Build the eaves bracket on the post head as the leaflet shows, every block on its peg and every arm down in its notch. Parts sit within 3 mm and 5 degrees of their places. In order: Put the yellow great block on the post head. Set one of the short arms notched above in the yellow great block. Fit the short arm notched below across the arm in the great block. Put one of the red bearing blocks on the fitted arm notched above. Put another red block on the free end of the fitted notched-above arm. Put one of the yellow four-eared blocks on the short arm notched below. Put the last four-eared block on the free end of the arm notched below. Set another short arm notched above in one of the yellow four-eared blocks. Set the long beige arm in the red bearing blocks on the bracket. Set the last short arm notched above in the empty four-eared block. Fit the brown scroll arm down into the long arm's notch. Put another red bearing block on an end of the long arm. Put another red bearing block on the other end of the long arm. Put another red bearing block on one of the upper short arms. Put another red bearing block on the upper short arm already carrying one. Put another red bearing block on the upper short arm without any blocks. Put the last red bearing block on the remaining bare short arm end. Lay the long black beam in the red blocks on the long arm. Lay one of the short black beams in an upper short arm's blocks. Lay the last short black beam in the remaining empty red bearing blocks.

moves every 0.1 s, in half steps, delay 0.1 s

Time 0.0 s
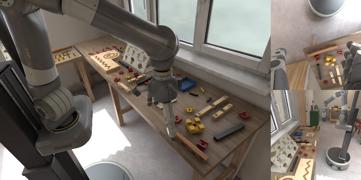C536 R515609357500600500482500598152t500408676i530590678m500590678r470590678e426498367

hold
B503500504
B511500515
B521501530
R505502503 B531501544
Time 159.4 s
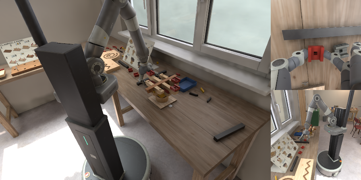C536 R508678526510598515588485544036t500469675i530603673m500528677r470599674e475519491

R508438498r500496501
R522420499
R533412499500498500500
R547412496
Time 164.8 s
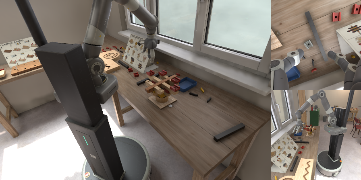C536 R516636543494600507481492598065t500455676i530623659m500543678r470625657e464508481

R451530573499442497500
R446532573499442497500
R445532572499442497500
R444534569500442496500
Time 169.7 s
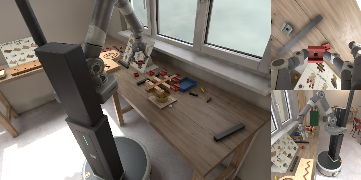C536 R497644550498600502402498521036t500469675i530595677m500528677r470595676e466511484

R543462409498522499500
R542464408499522502500
R541468406499524502500
R539470405497524501500
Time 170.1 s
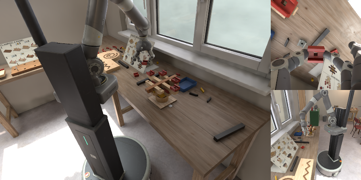C536 R507636530498600502407498537036t500469675i530594677m500528677r470595676e460504472

R535470404497522501500
R533474403498522499500
R531476402500524500500
R529478398499524502500
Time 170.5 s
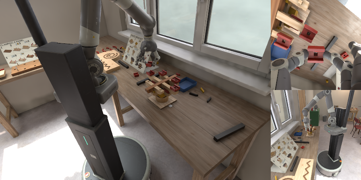C536 R514630509499600502415498553036t500469675i530594677m500528677r470595676e454500462

R527480397497524501500
R525484398498524499500
R521488396498522499500
R518494394497522501500
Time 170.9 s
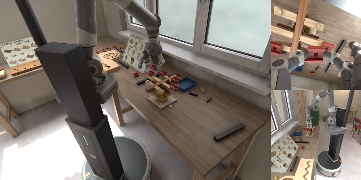C536 R520626486499600503426498567036t500469675i530594677m500528677r470595676e447498456

R517500395497524501500
R516510397499524502500
R513520398500522500500
R509538412498518499500
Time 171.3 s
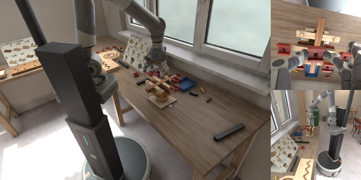C536 R524627463499600503439497579036t500469675i530594677m500528677r470595676e446498452

R505550433498514499500
R503548460498510499500
R500538484
R499522495
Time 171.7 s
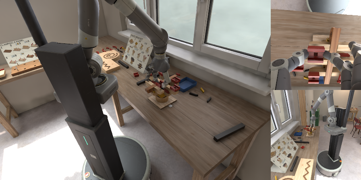C536 R525637450499600503447497585036t500469675i530594677m500528677r470595676e453499450

R500506500
hold
hold
R501500503497500501500
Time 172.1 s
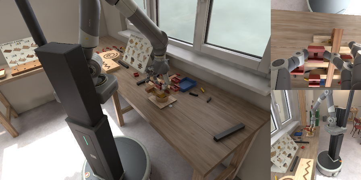C536 R524638450500600502447498585036t500469675i530594677m500528677r470595676e455500450

R502502504496500500500
R501504503
R500506500
R500508500
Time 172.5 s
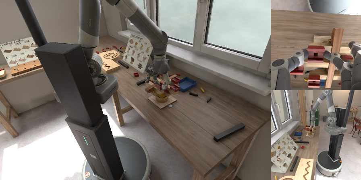C536 R525639451500600500447500585036t500469675i530594677m500528677r470595676e455500450

R500512500
R499514502
R499512502
R500506500
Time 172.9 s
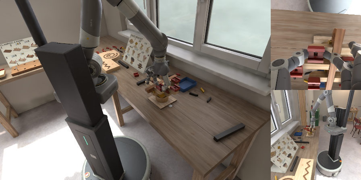C536 R525642451500600500447500585036t500469675i530594677m500528677r470595676e457500451

R498502499
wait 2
Rt500512496m500481494
R500498500t500504499m500493498
Rt500499500m500501500
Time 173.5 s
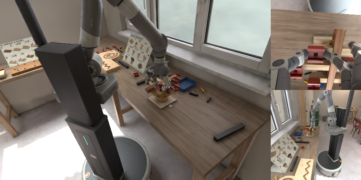C536 R525642451500600500447500585036t500469675i530594677m500528677r470595676e458500451

R500498500t500498500m500502500
R500496500t500497500m500503500
R500492500t500496500m500503500
R500482500t500487500i500515492m500512500r500514493
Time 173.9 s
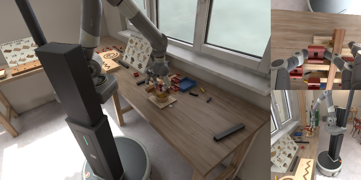C536 R525642451500600500447500585041t500467675i530594677m500531678r470595676e457500451

R501472503t500489500i500522487r500520489
R501460514i500523486r500522486
R502452532500502500500i500516489r500515489
R501454559500504500500i500510492r500510492
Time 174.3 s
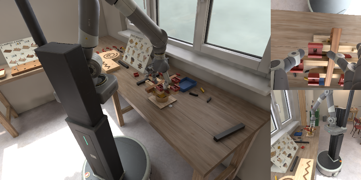C536 R525636452500600500447500585062t500456675i530614666m500542678r470613666e453499451

R499462583499506502500r500506495
R496476598499508502500i500503497m500501501r500504497
R496486603500508500500i500504496
R491494604502506501500t500499501r500501499
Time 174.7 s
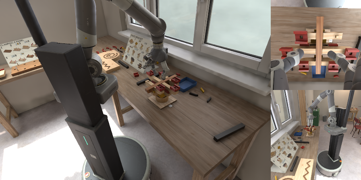C536 R524627469500600500451500587065t500455675i530621660m500543678r470623658e448498453

R486500604502506501500i500505496
R483506602502506501500
R481508601503506499500i500503497r500503497
R475512599503508499500
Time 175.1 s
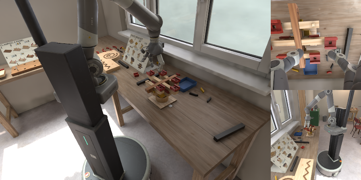C536 R522627491499600500455500590066t500454676i530624657m500544678r470622660e450499458

R473516598502508501500
R469518598502506501500
R465522596503506499500
R462524594503506499500
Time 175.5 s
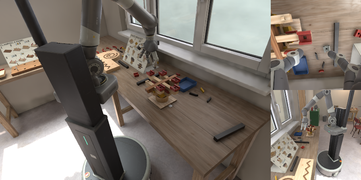C536 R516631513499600500461500592067t500454676i530625656m500544678r470622660e455501465

R458528592502508501500
R458530589502508501500
R454534587503506499500
R452536583503506499500
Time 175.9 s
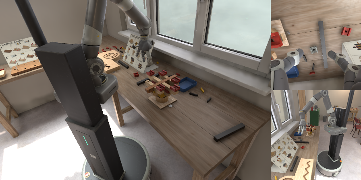C536 R507637534499600500467499594067t500454676i530625656m500544678r470622659e459504475

R450540579503506499500
R449548577503506499500
R449552572500506500500
R451560566500504500500
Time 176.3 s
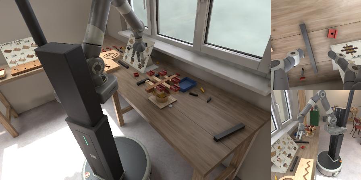C536 R496646552499600501471499596066t500454676i530625656m500544678r470622659e461510487

R454566561503504499500
R459572548
R470572533503502499500
R484560518
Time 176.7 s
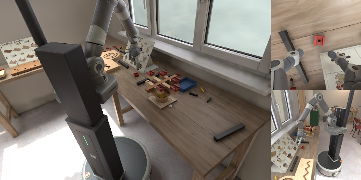C536 R486660565499600500475499597066t500454676i530625656m500544678r470622659e462519502

R493542508
R500520500
hold
hold
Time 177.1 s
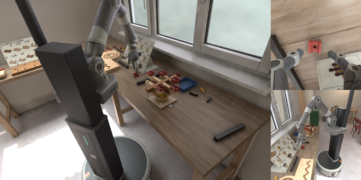C536 R483670568500600501475499597066t500454676i530625656m500544678r470622659e464524508

hold
R500520500t500504500m500495500r500503497
R501540498500502500500t500505500
R501544498t500505500m500495500
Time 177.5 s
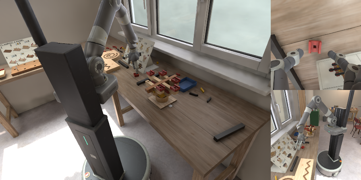C536 R483671568500600502475498597065t500454676i530625656m500543678r470622659e464525509

R500536500t500505500m500494500r500503497
R498526499t500506500m500494500
R498518499t500506500m500494500
R500508500t500506500m500494500
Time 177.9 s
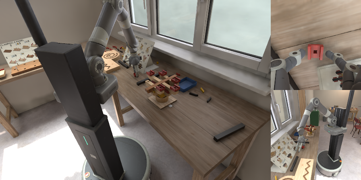C536 R483680567500600501476499597053t500460676i530625656m500536678r470621660e466530513

R500504500t500506500m500494500
Rt500506500m500494500
Rt500506500m500494500
Rt500504499i500499501m500495499
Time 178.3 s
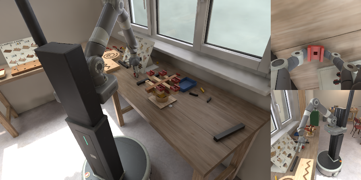C536 R483681567500600501476499597040t500466676i530625656m500530679r470621661e466531513

Rt500510497i500494505m500485495r500501499
Rt500516495i500493506m500475491r500497502
R500496500t500518494i500493506m500472489r500494505
R500490500t500519494i500492506m500472489r500493505
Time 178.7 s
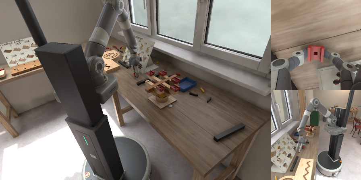C536 R483681567500600501476498597037t500468676i530621660m500528678r470618663e466530513

R500480500t500518494i500492506r500495503
R501470498i500492506r500496503
R504454486500506500500i500492505r500493504
R507440469499512502500i500492505r500493504
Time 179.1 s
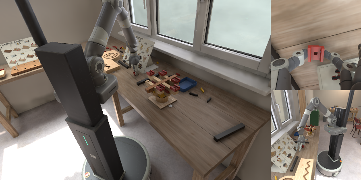C536 R483677567500600502476498597036t500469676i530612667m500528678r470610668e465528511

R514428450500520500500i500492505r500496502
R518424431500528500500i500492505r500495502
R520426421499532502500r500495503
R522430417499534502500i500497501r500494503
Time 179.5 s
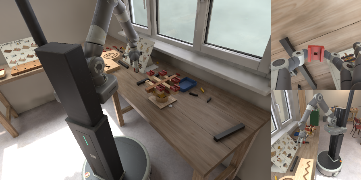C536 R486662557500600502490498600036t500469676i530602673m500528678r470604672e461516499

R524434414499534502500i500499500r500495502
R525436412497534501500
R523440411497536501500i500497501r500497501
R524442410497536501500
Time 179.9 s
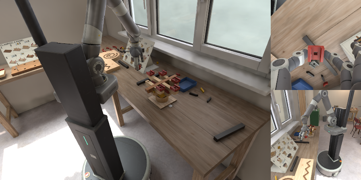C536 R491647538500600503516497599036t500469676i530599675m500528678r470596675e454505481

R526444408497538501500
R527448406499538502500i500498501
R526452403499538502500
R527456402497540501500
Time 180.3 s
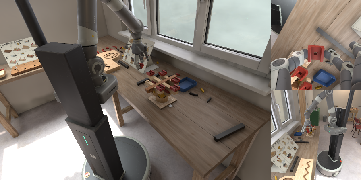C536 R496635518501600503543497590036t500469676i530596676m500528678r470595676e445499465

R528462400497540501500
R529470398497542501500
R527486397497542501500
R527504402497540501500
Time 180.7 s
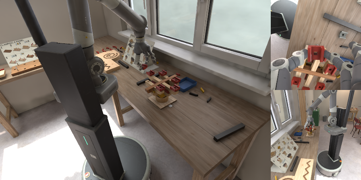C536 R502627496501600503568497573036t500469676i530595676m500528678r470595676e436496453

R522528422497530501500
R517548445497522501500
R510552471497512501500
R506540487
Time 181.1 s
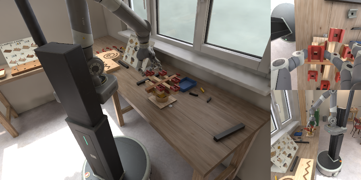C536 R506632479501600502584498555036t500469676i530595676m500528678r470595676e437496452

R500522496
hold
hold
R500500500
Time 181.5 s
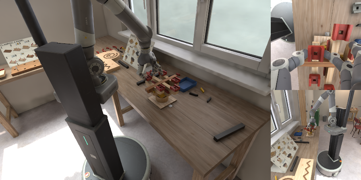C536 R507637478500600501585499553036t500469676i530595676m500528678r470595676e442497455

hold
R500504500499502497500
R500506500499502495500
R500510500
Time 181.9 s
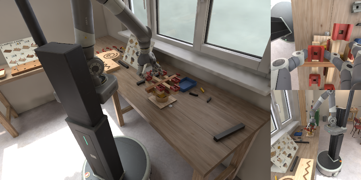C536 R507638478503600501585497552036t500469676i530595676m500528678r470595676e441497455

R500512500
R500514500
R502512501
R500508500
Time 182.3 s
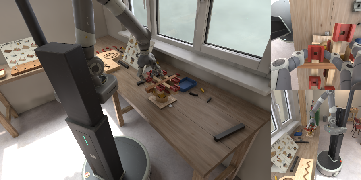C536 R507641478503600500585497553036t500469676i530595676m500528678r470595676e443497456

hold
hold
hold
R500498500t500509498m500485496
Rt500501500m500499500
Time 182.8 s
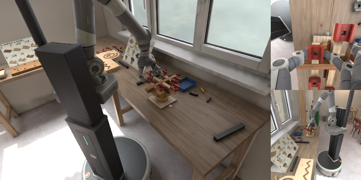C536 R507641478503600501585497553036t500469676i530595676m500528678r470595676e444497456

R500498500t500498500m500501500
Rt500497500m500502500
R500496500t500496500m500503500
R500490500t500492500i500509496m500508500r500508496
R500482500t500488500i500517491m500513500r500519490
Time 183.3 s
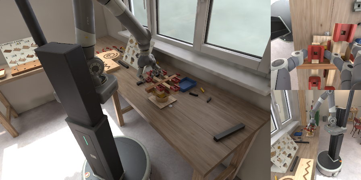C536 R507641478503600501585497553042t500466676i530595676m500531679r470595676e443497456

R500474500i500519489r500520488
R500468500i500515490r500516489
R500464500t500497500i500512491r500510492
R500464500i500510492r500509493
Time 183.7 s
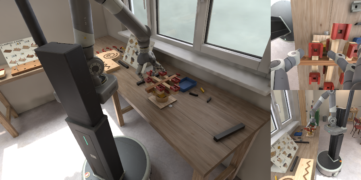C536 R507635478503600501585497553064t500455676i530614666m500543679r470615665e439497453

R502468501i500507494r500506495
R500480500i500504496r500504497
hold
Ri500504496r500502498
